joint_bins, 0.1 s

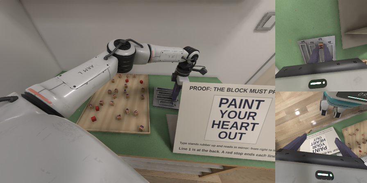R joints 155 31 -114 94 -36 102 -123, 343 -146 378, 0 0 -100, 0 100 0, 128. L joints 96 7 -109 47 -73 81 -28, 605 87 44, 0 0 -100, -92 -40 0, 19. Torso joints 288. Base. Head 34 43. Camera 139 46 463, 61 41 -68, 56 -83 0

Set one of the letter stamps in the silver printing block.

128 128 128 128 128 128 128 255 127 127 128 127 128 128 128 1 128 128 128 128 128 128
